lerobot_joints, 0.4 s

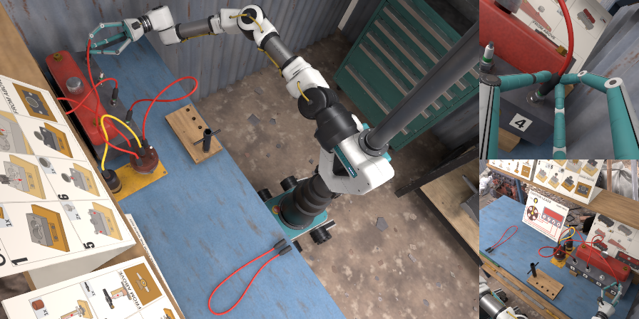R joints 44 90 -71 62 46 46 133, 619 -796 176, 99 11 -2, 12 -99 12, 9, tips 0 -19 198, 6 3 196, -4 4 197. Torso joints 275. Camera 664 140 1218, -29 -28 -91, -87 47 13
{"j1.pos": 43.9, "j2.pos": 90.3, "j3.pos": -70.8, "j4.pos": 61.8, "j5.pos": 45.7, "j6.pos": 46.1, "j7.pos": 133.4, "grip.pos": 5, "thumb_x.pos": 0.0, "thumb_y.pos": -19.2, "thumb_z.pos": 198.0, "index_x.pos": 6.4, "index_y.pos": 3.1, "index_z.pos": 196.4, "middle_x.pos": -4.4, "middle_y.pos": 3.7, "middle_z.pos": 196.5, "t1.pos": 274.6}

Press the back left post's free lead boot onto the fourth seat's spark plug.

{"j1.pos": 43.8, "j2.pos": 89.2, "j3.pos": -70.9, "j4.pos": 60.5, "j5.pos": 44.5, "j6.pos": 45.9, "j7.pos": 134.2, "grip.pos": 20, "thumb_x.pos": 0.0, "thumb_y.pos": 15.1, "thumb_z.pos": 184.9, "index_x.pos": -23.8, "index_y.pos": -13.6, "index_z.pos": 178.4, "middle_x.pos": 25.4, "middle_y.pos": -15.0, "middle_z.pos": 178.5, "t1.pos": 273.8}
